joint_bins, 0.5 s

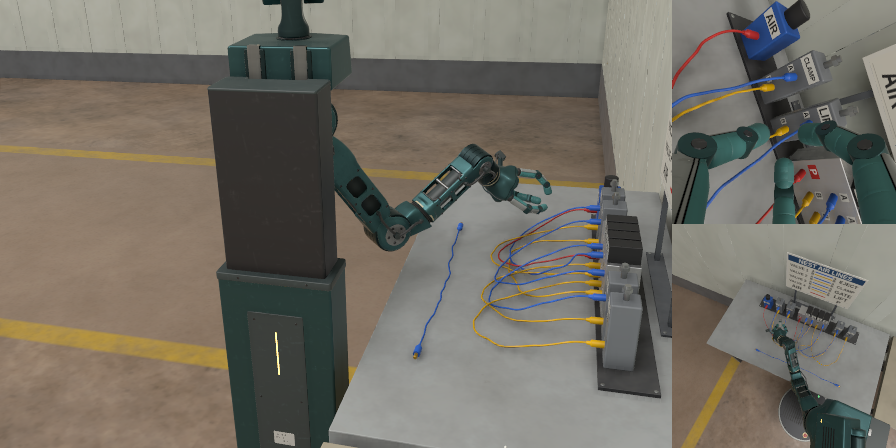R joints 51 27 99 22 -79 63, 472 -477 147, 33 -83 -45, -72 -52 45, 30, tips 0 -23 153, 20 12 153, -21 12 153. Torso joints 663. Base. Camera -1352 -496 874, 87 27 -40, 28 -96 -4

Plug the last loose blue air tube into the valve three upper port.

124 104 168 171 81 97 53 128 128 128 128 128 128 128 128 128 128 128 128 128
